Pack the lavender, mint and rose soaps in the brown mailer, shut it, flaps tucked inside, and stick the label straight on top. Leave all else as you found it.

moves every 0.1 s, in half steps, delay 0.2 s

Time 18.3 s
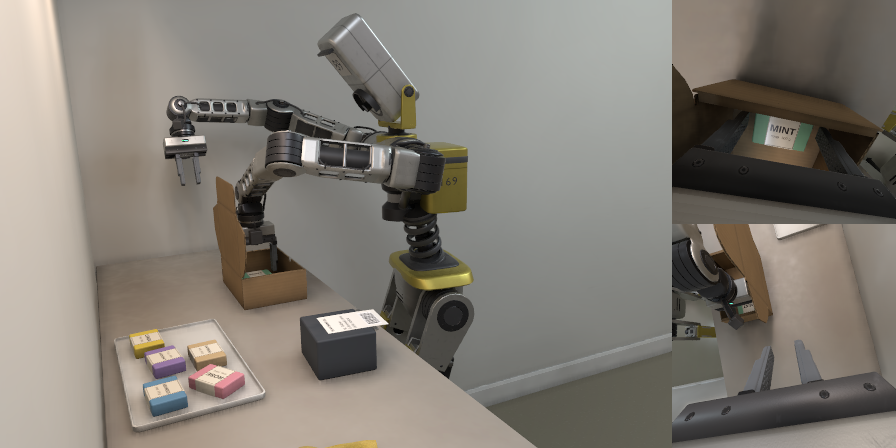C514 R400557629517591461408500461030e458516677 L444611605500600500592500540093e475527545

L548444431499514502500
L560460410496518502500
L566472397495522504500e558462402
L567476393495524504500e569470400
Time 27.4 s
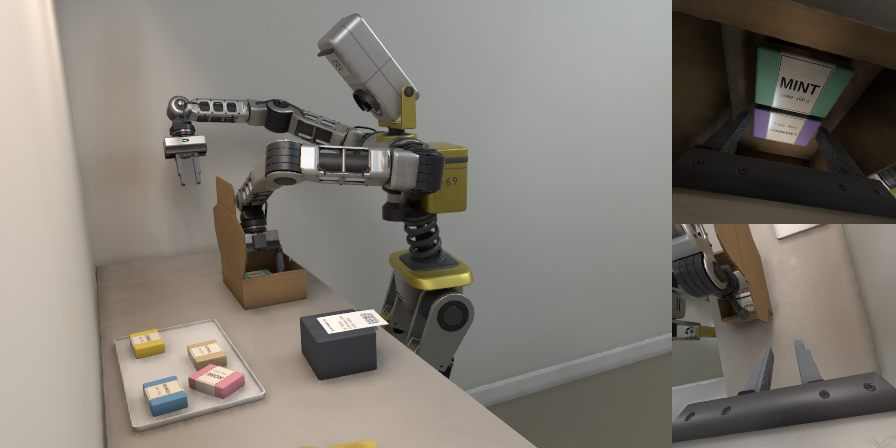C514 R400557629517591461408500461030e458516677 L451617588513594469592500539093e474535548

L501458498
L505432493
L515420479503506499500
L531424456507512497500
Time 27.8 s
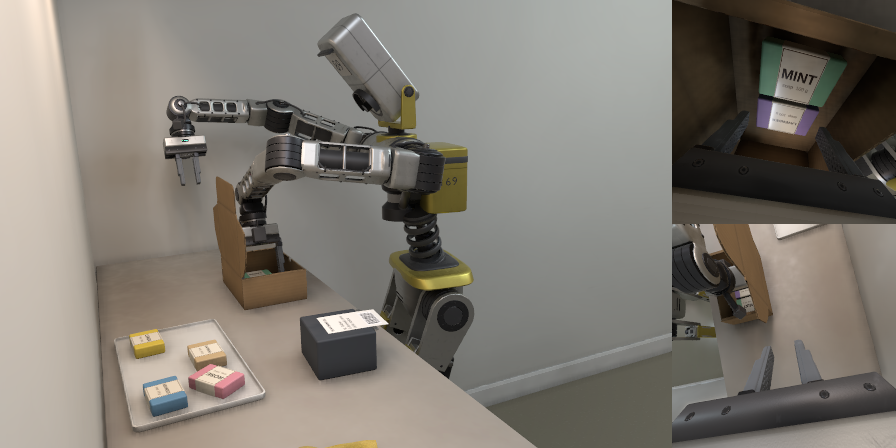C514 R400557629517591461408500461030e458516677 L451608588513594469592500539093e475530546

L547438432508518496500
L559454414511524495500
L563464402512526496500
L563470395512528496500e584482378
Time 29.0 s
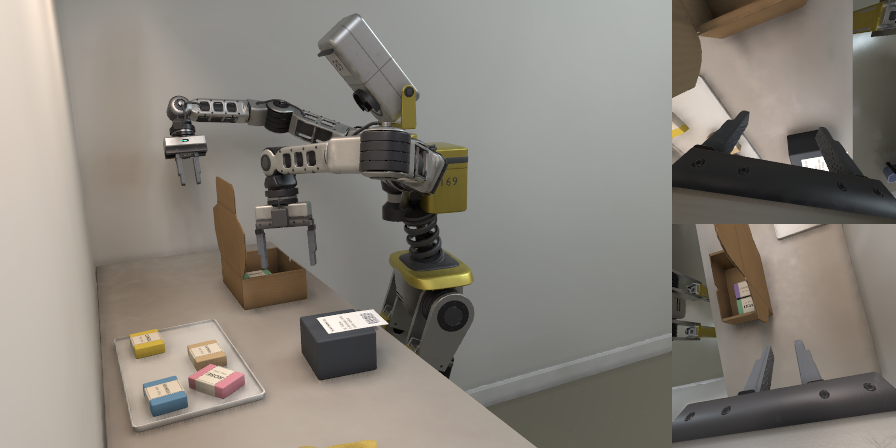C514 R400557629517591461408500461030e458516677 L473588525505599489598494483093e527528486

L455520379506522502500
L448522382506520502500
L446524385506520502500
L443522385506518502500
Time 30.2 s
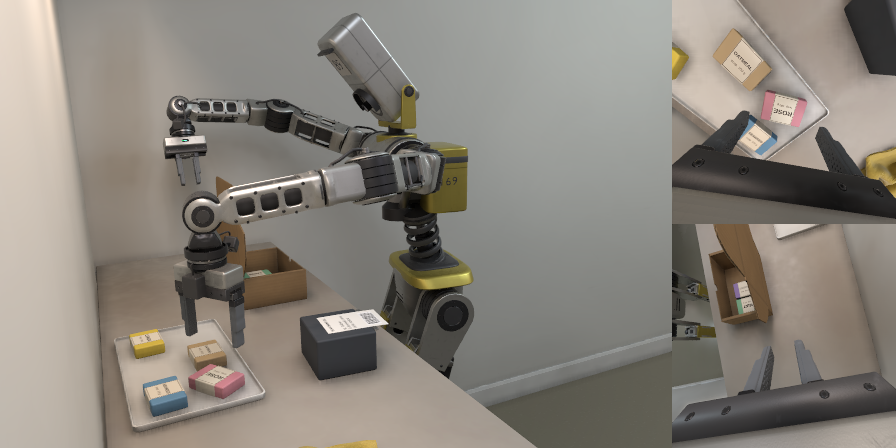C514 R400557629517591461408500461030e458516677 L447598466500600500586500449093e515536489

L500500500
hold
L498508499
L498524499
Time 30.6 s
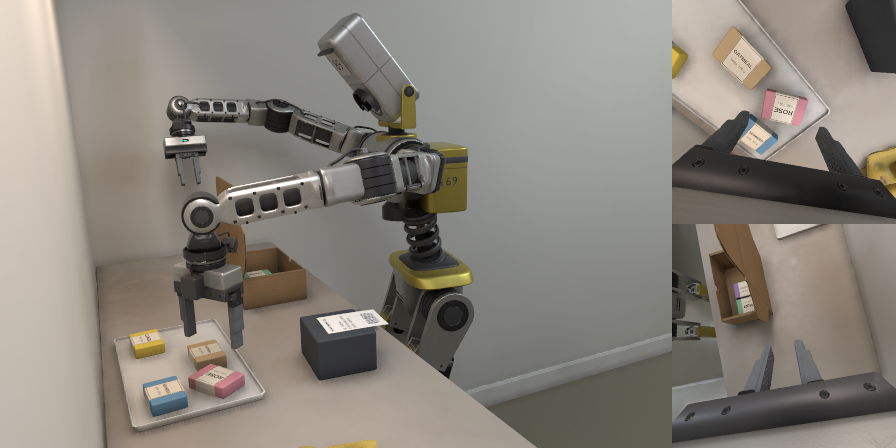C514 R400557629517591461408500461030e458516677 L447599466500600500586500449093e515536489

L500542500500502500500
L501556498e493512503
L501558498e491516503
L498552499
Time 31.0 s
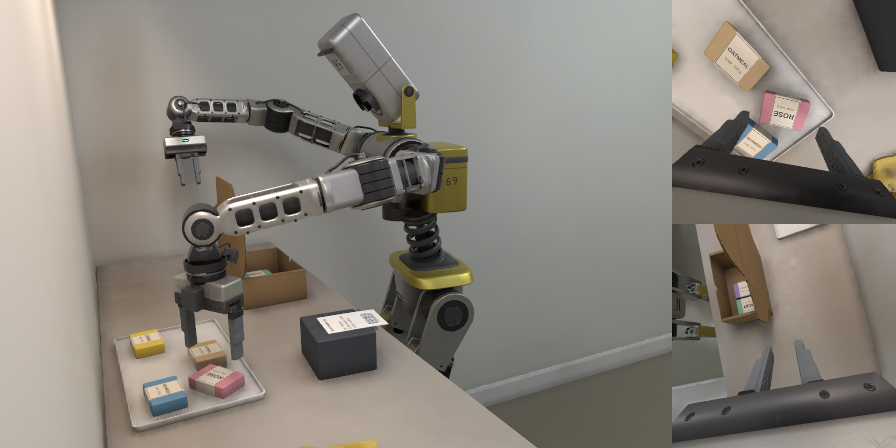C514 R400557629517591461408500461030e458516677 L447607466500600500586500449093e514538489

L500542500
L501532498
L500518500
L500508500
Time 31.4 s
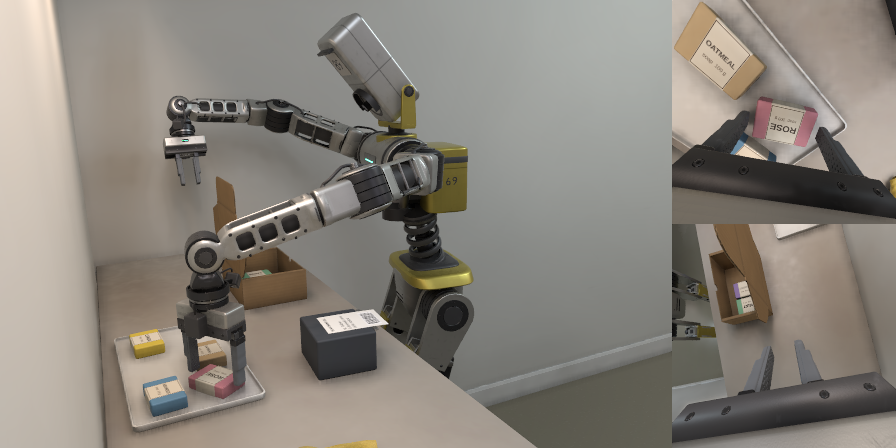C514 R400557629517591461408500461030e458516677 L447616466500600500586500449093e512542490

hold
hold
hold
L500500500500500500480
hold
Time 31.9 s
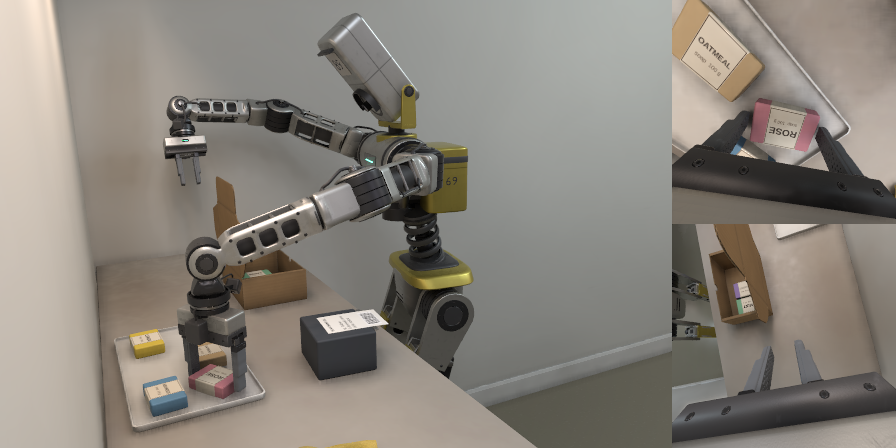C514 R400557629517591461408500461030e458516677 L447617466500600500586500449093e512543490

hold
hold
L500492500
L500480500500500500490
L501462506
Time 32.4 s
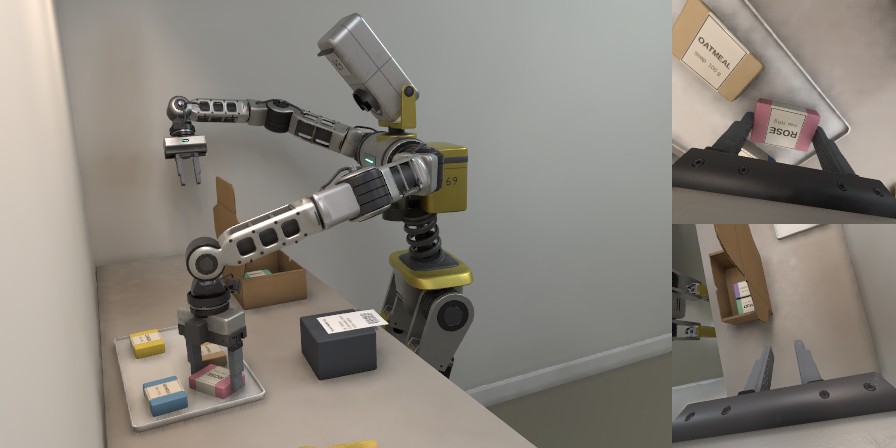C514 R400557629517591461408500461030e458516677 L447617466500600500586500449079e512543490

L503444514500498500500
L511442534500492500500
L519450564500484500500
L528462587500478500500
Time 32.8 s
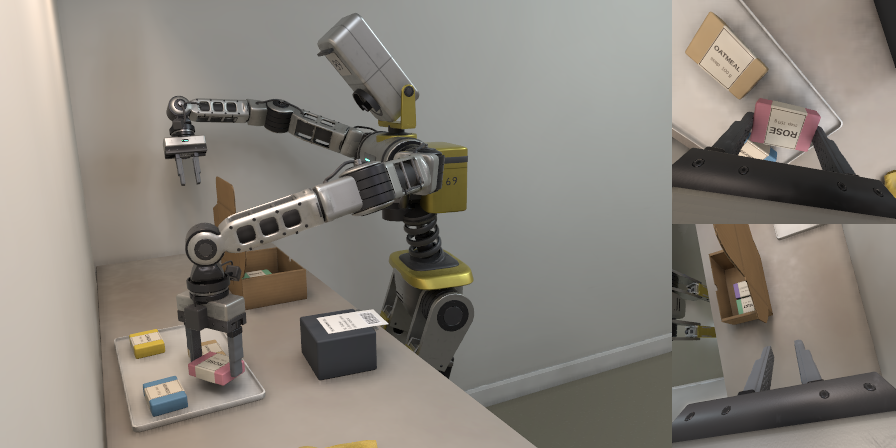C514 R400557629517591461408500461030e458516677 L447608468500600500587500450079e517538488

L535468601501472498500
L540468608501468498500e538482490
L543466610501468498500e535484492
L546464609501468498500e528486495
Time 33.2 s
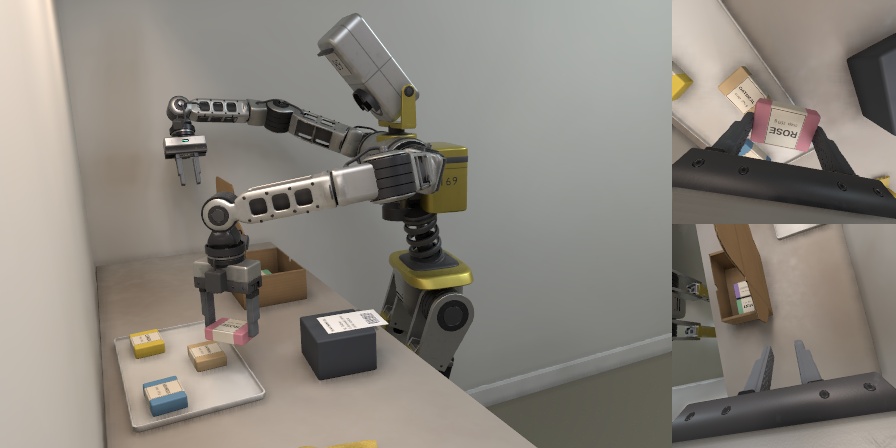C514 R400557629517591461408500461030e458516677 L454600487500600500594500466079e527534485

L547460608503466499500
L546458607503464499500
L543460607501464498500
L535464611501464498500
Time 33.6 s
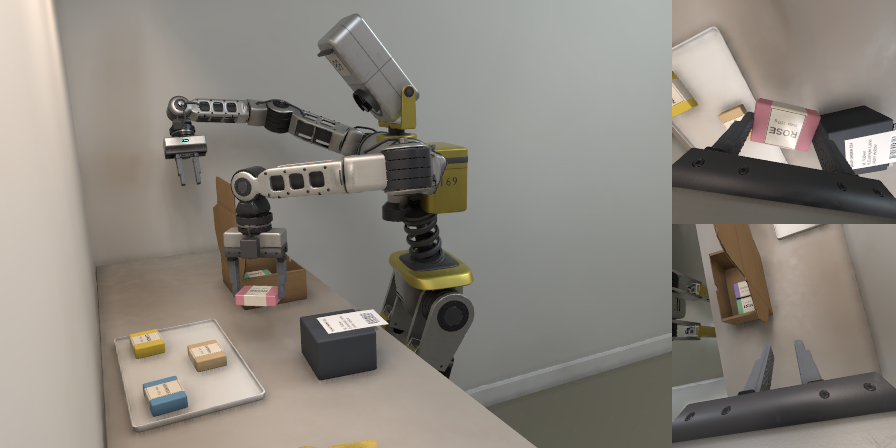C514 R400557629517591461408501461030e458516677 L464592511499600500600501491079e531531484

L525472615501464498500e459464518
L512484617501466498500e436460529
L496498619500470500500e417462543
L478516616503474499500e404470555
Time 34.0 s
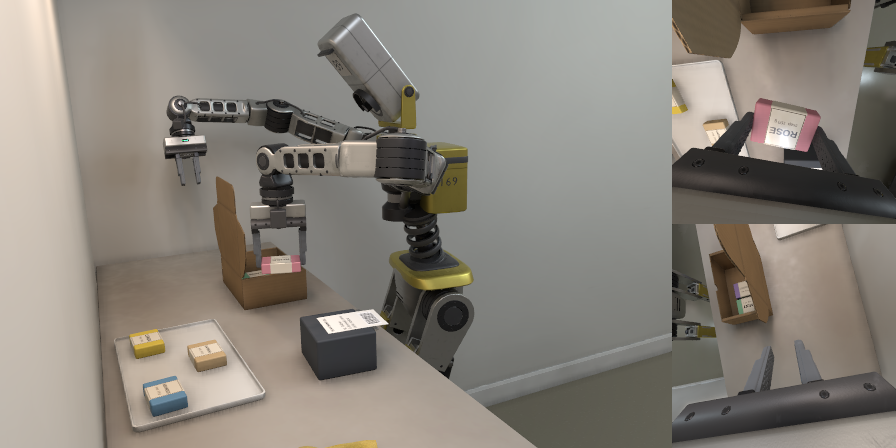C514 R400557629517591461408500461030e458515677 L471585535500600499598500517079e523524488

L462530612503480499500
L453538604502484501500
L448544593502488501500
L452540576502492501500
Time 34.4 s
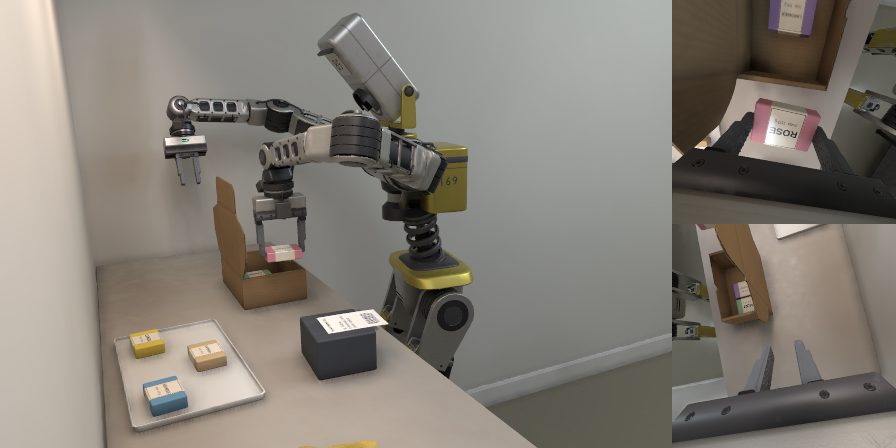C514 R400557629517591461408500461030e458515677 L466589559500600499594500534079e502520502

L464532555
L478518531502498501500
L489506512
hold
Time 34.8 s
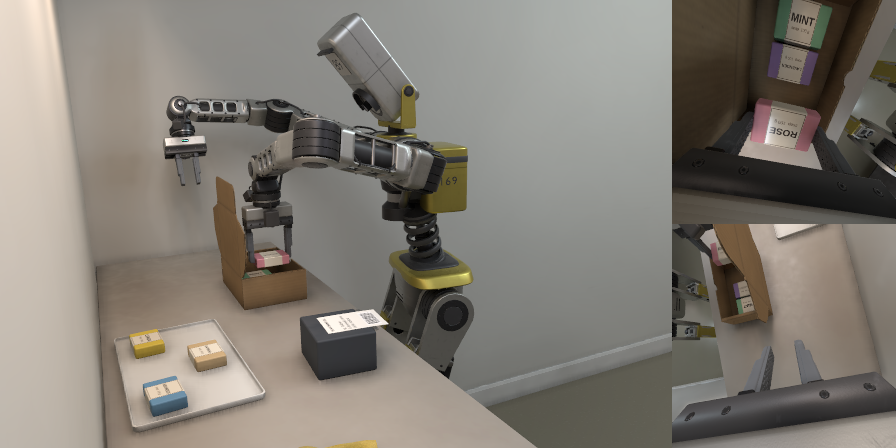C514 R400557629517591461408500461030e458515677 L458597573500600500592500539079e490523512

L500500500
hold
L501510498
L501526498e496508502
L500548500e490516508
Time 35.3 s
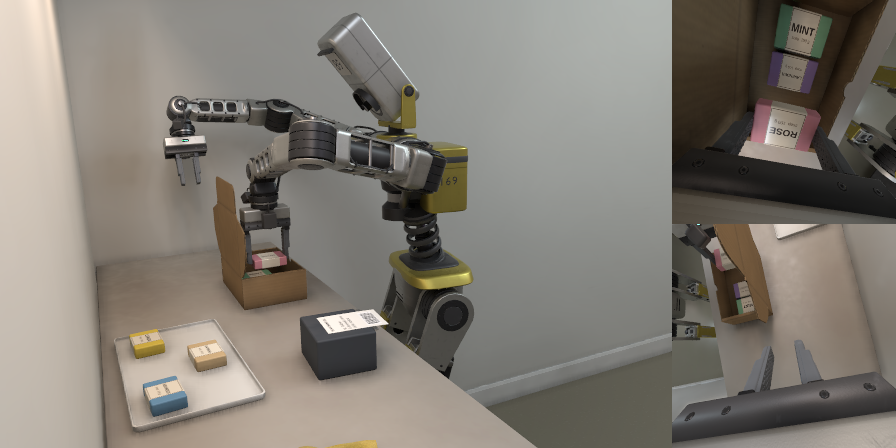C514 R400557629517591461408500461030e458515677 L457597574500600500592500539079e490523513

L498566499
L498570499
L500560500
L500542500
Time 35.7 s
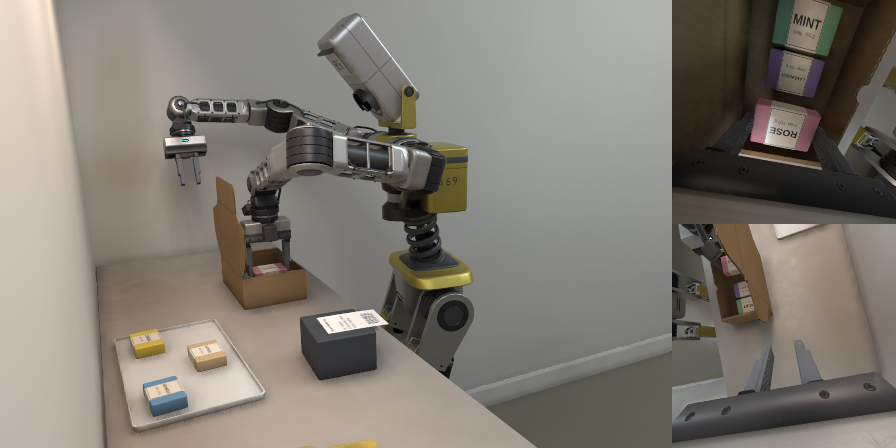C514 R400557629517591461408500461030e458516677 L457609574500600500592500539079e487529514

L500526500
L500514500
L500506500
hold
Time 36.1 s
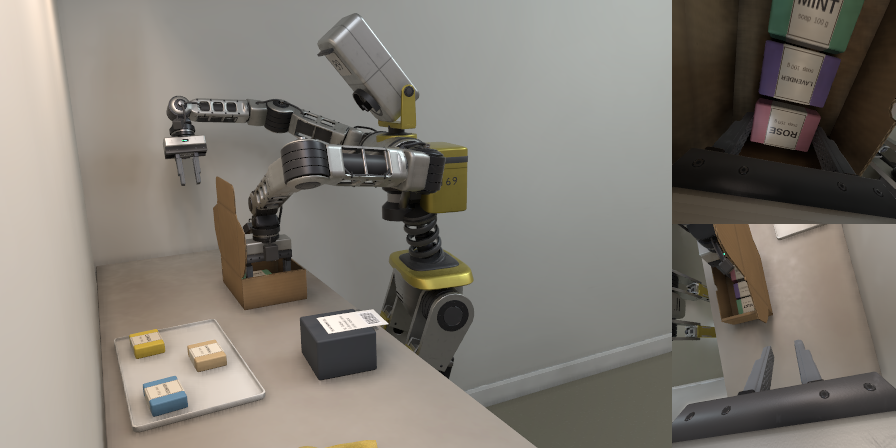C514 R400557629517591461408500461030e458516677 L457617574500600500592500539079e486533515

hold
L500500500500500500514
hold
hold
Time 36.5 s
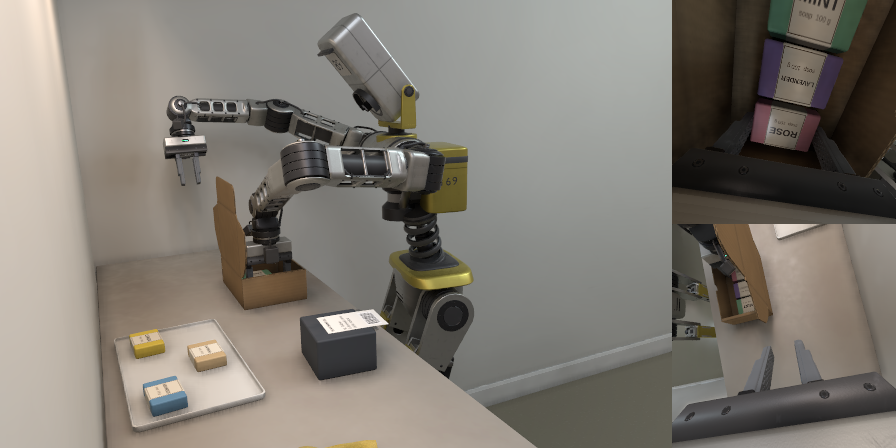C514 R400557629517591461408500461030e458516677 L457618574500600500592500539081e486533515

hold
L500498500
L500488500
L500472500
L501446503502500501500
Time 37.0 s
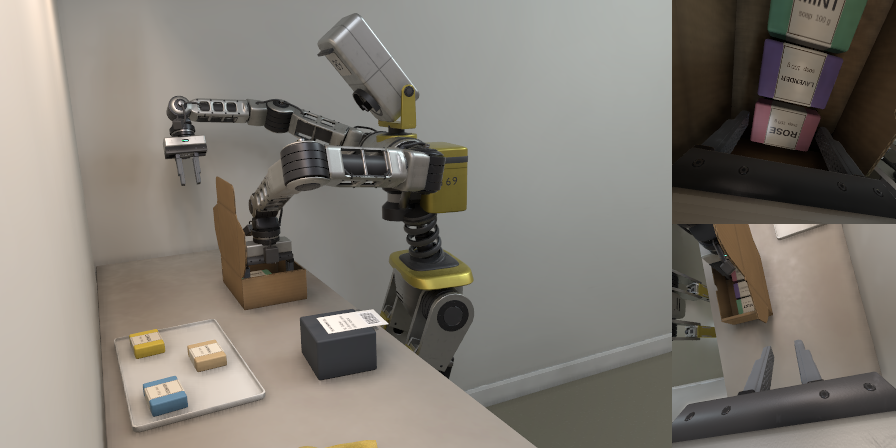C514 R400557629517591461408500461030e458516677 L457617574500600500592500539093e486532515

L504424508506500502500
L511414520517504504500e530462474
L517418531528508509500e538474463
L520432541539508514500e546494451
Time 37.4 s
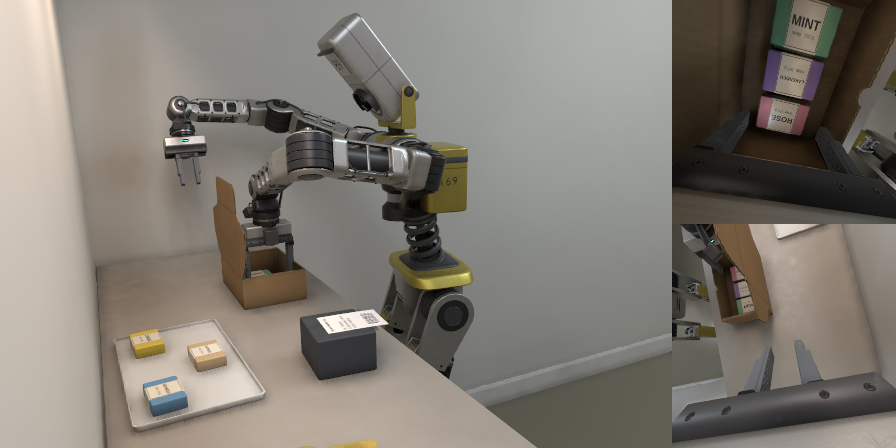C514 R400557629517591461408500461030e458516677 L458602576498600506592500538093e490526511

L523448545546510517500e548510448
L517466536539508514500e538518458
L511480522525506510500
L505492511
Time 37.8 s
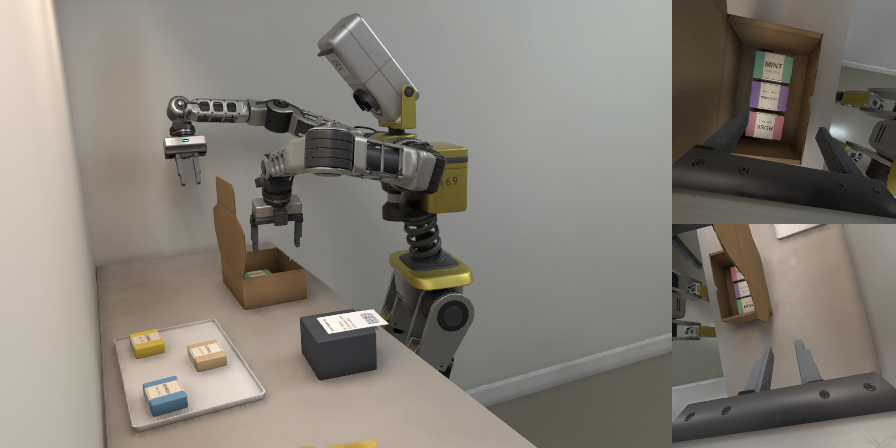C514 R400557629517591461408500461030e458516677 L462590584488593535595500532093e500526501

L501496503504500501500
L499500502
L500502500500500500500
hold
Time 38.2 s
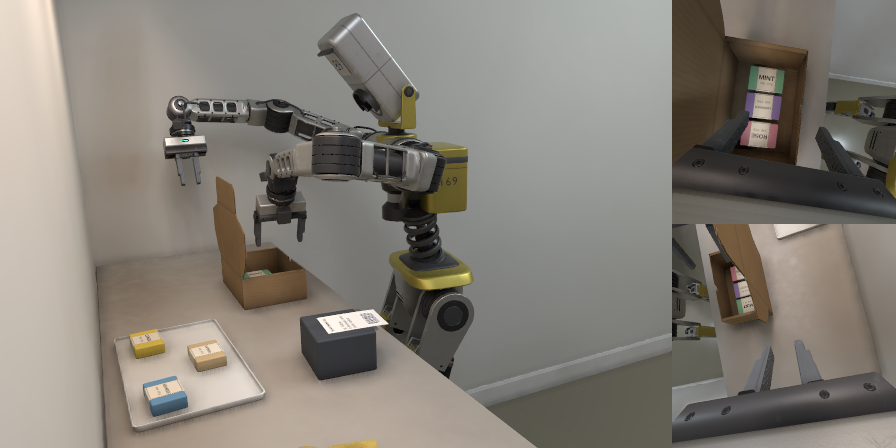C514 R400557629517591461408500461030e458516677 L463589586487590541595500531093e501527499

B499500501
B490500505
B475500512
B460499520
B452499525
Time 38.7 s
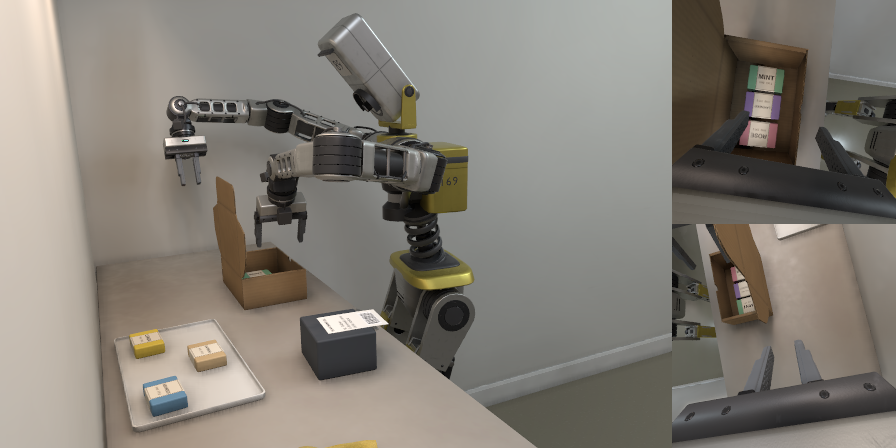C514 R402558628518591462408501460030e461516677 L465589585487591540595500532093e508527500

R503498499 L503498499 B452499525
B460499521
R497502501 B474499513
hold
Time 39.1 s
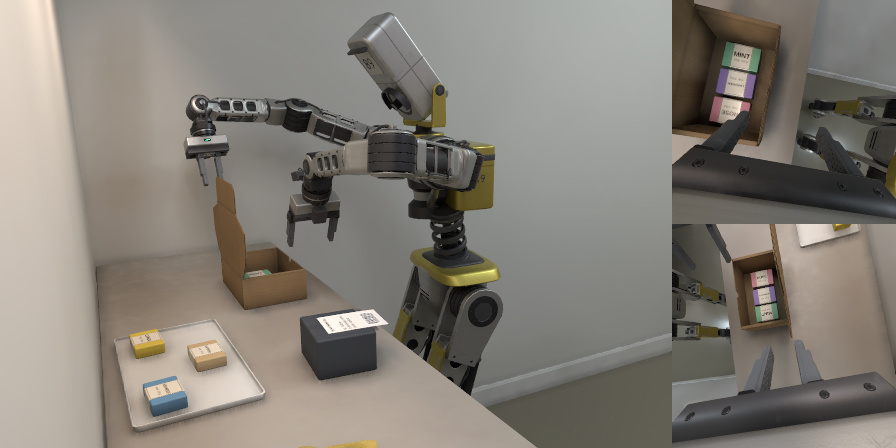C514 R422557622520591463411500454030e476516675 L488589584484591539592500539093e535527501

hold
hold
R500500500
hold
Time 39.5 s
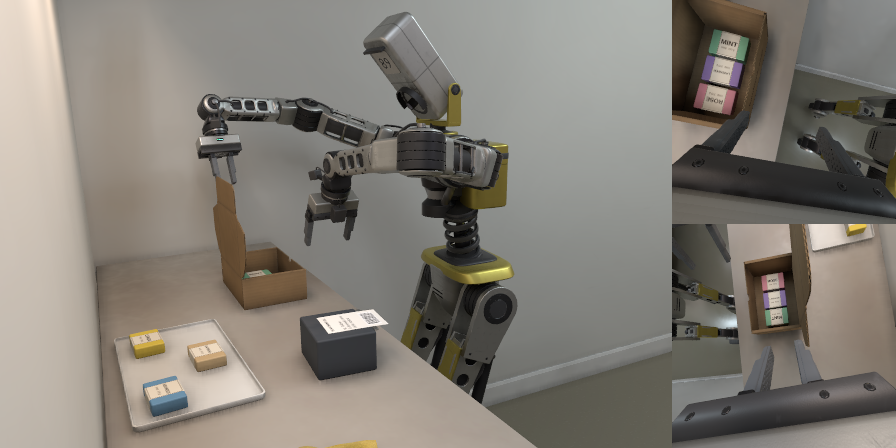C514 R425558622520591463412500452030e478516675 L492589584483591539592500540093e538527502

hold
hold
R497506501502500501500 L493498485500500500460
R492512502505502503500 L484496467500500500460
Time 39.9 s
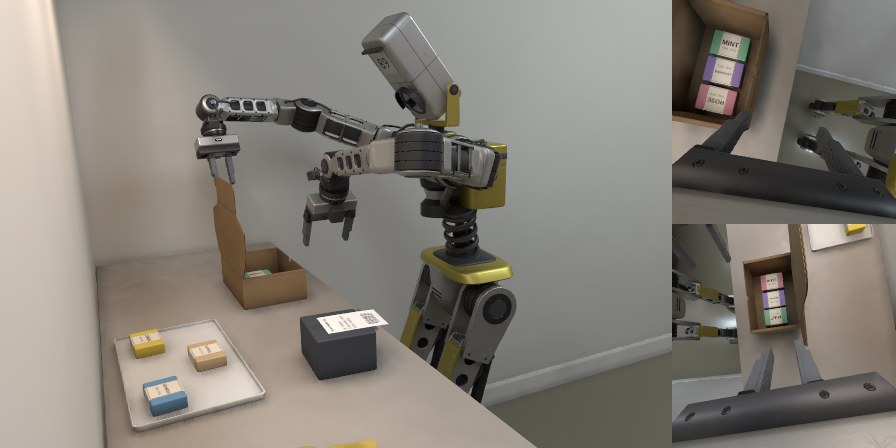C514 R425557622520591463412500452030e478516675 L492589584483591539592500540093e538527502

R484522506508504503500 L471496444500500500460
R478528511509504504500 L460494424500500500476
R473532518511504505500 L454492412
R472534520511504505500 L449490409
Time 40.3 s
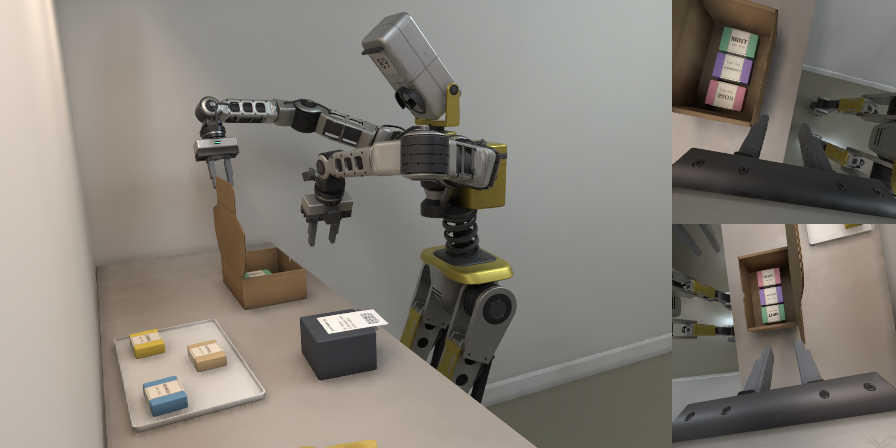C514 R423561623518592466411501454030e477517673 L487588575483591539592500540030e543530498

R471536517511506505500 L444490408
R475540512511506505500 L440492410
R481542504510504507500 L436492417e485502507
R486542495508504506500 L431492424e470498516
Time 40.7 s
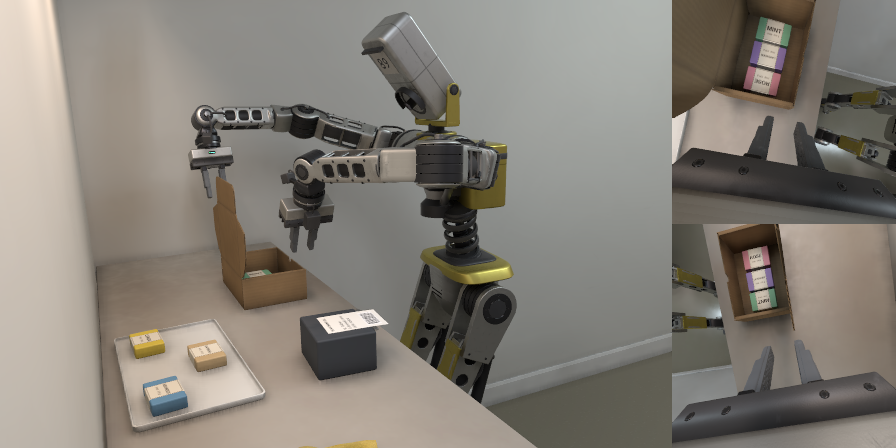C514 R417568626514596474410501457030e476521669 L476586555483591539592500540030e546533496

R494538488507504505500 L423490435
R500534483505502503500 L423492449
R501526484505502503500 L438496467
R501516488 L456498482
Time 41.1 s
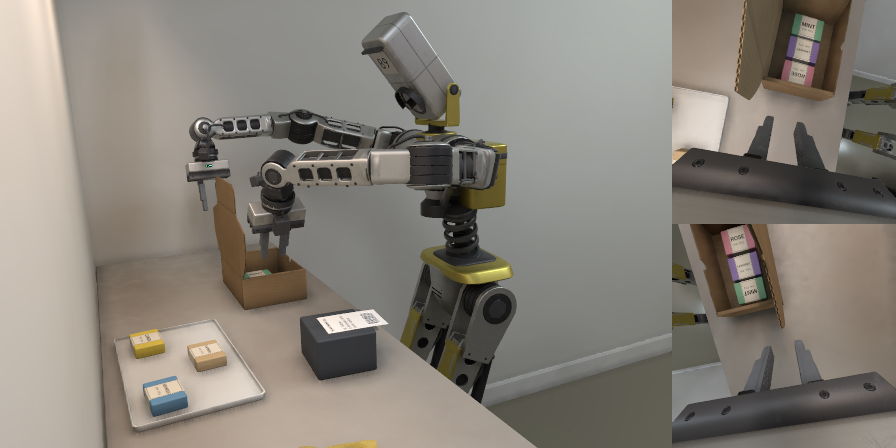C514 R415577625509597479408500460030e475524667 L460584540483590539592500540030e537533501

R502506494 L478498492
hold
hold
L500500500500500500500
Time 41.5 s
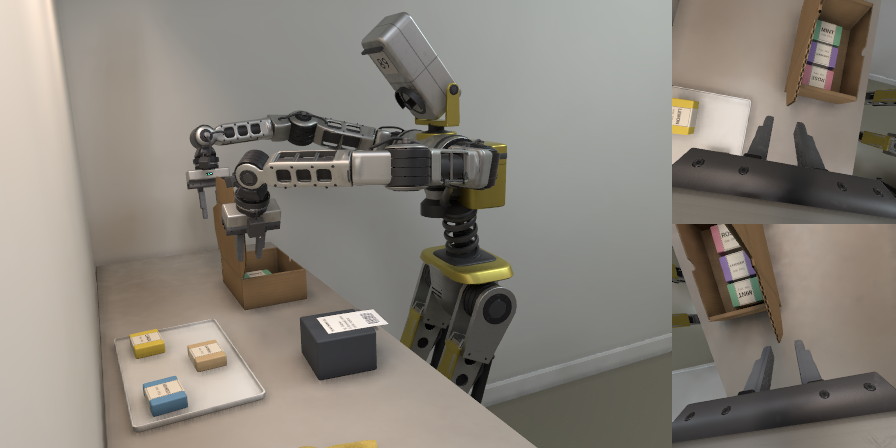C514 R415580623508598481408500461030e475524666 L452583536483591539592500540030e533534504

hold
hold
R497498501
hold
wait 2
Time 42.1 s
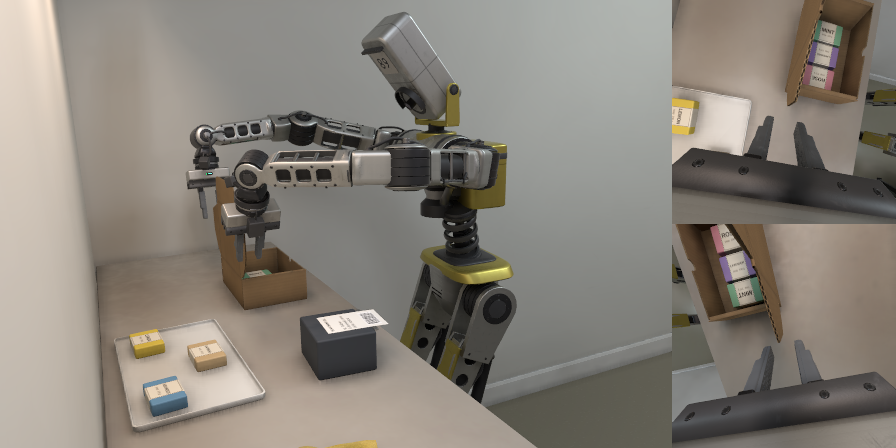C514 R415580623508598481408500461030e475525666 L452583536483591539592500540030e533534504

R506502492 L497500508
R510502482 L493500517
R514500473 L488500528
R514498469 L486500534
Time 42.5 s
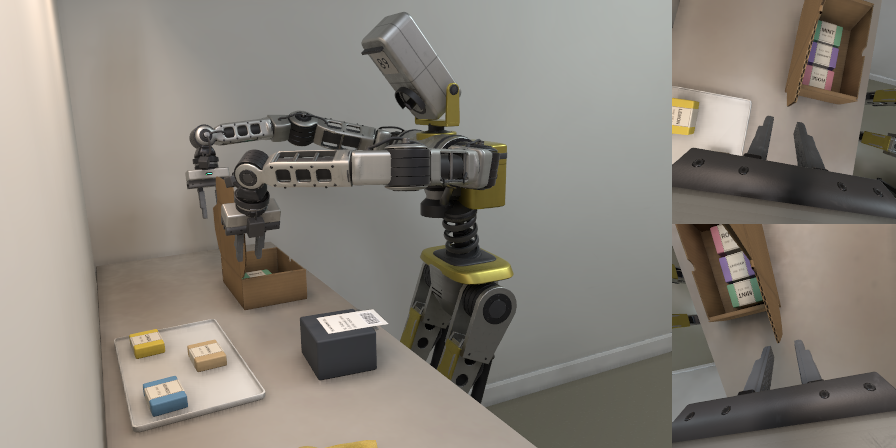C514 R415580622508598481408500460030e475524665 L452583538483591539592500540030e532534505

R513498470 L488500528
R510500478 L491500520
R505500489 L495500511
hold
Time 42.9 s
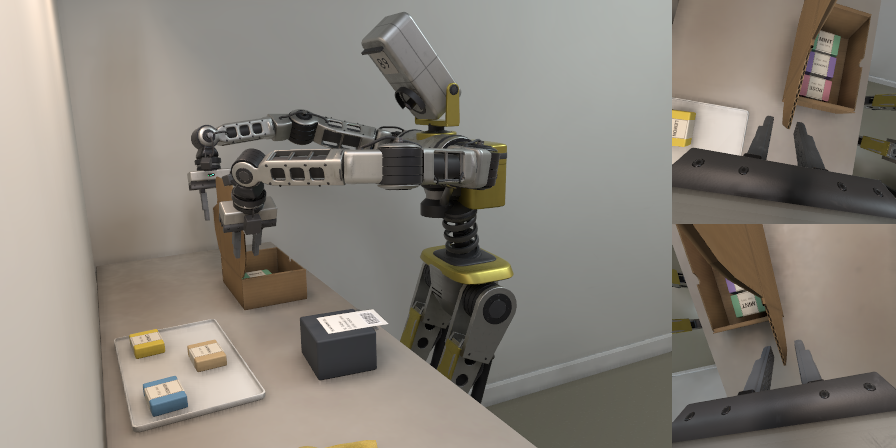C514 R418580615508598481408500460030e475523664 L449583544483591539592500540030e529534508

R500500500
hold
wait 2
R500500500500500500470 L500500500500500500470
hold
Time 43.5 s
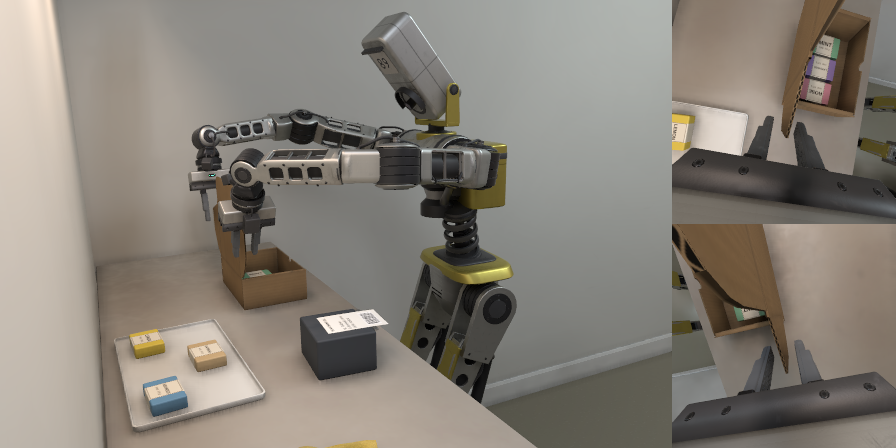C514 R419580615508598481408500461030e475523663 L449583545483591539592500540030e529534508

hold
hold
R503500499500506500500 L504500501500494500500
R506500502500516500500 L508500503500484500500
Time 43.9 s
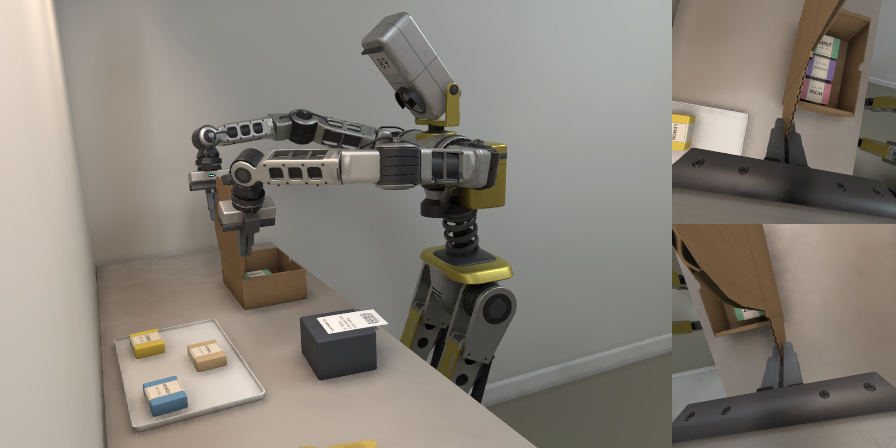C514 R419580615508598481408500461002e475523663 L449583545483591539592500540002e529534508

R513500502500532500500 L512500508500470500500
R519500504501548498500 L518500512500456500500
R525500503501558498500e509478547 L520500516500448500500e531472483
R526500501501560498500e508484545 L519500518501446498500e524466490
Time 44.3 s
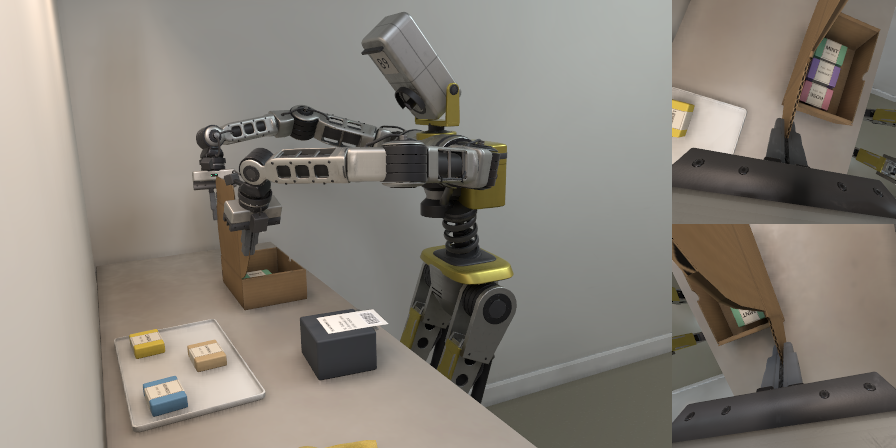C514 R421580615503598479402499483002e477519670 L452583546475591534581500559002e534532504

R524500497501560498500e510480531 L515500520501444498500
R523500494501560498500e509484523 L514500522500444500500
R523500491501562498500 L511500522500444500500
R523500491501562498500e508484506 L507500525501446498500
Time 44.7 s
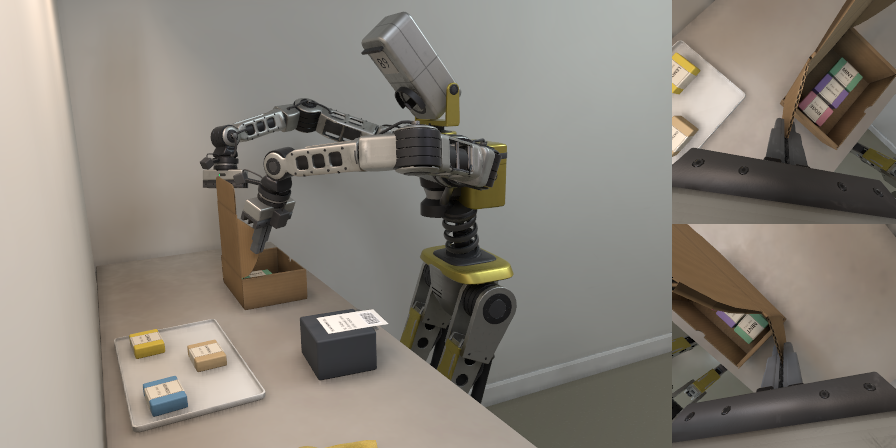C514 R426580615494598479404500527002e479515678 L455583550463590522551500586002e538524503

R521500488501560498500e506486499 L505500525499446497500
R520500485501560498500 L503500527498444499500
R519502484499558502500e506482487 L502500526500444500500
R520504485497556505500e506488492 L500500524500446500500
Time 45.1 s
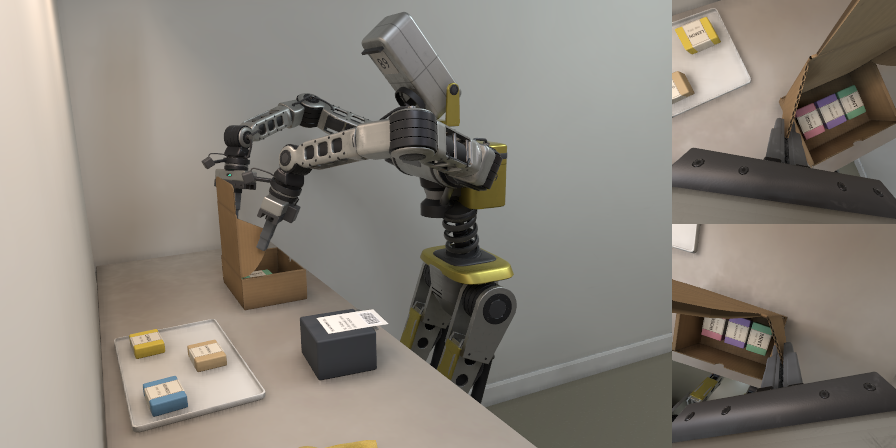C514 R431580612486598484426500567002e480511678 L457583556458590505511500599002e535517508

R521506488494550508500e504492501 L500502524499448502500
R521510490491542513500e505494511 L502504526498452506500
R518512495489530519500e505494521 L505508525496458512500
R516516501489518524500e505500528 L508510520496466517500
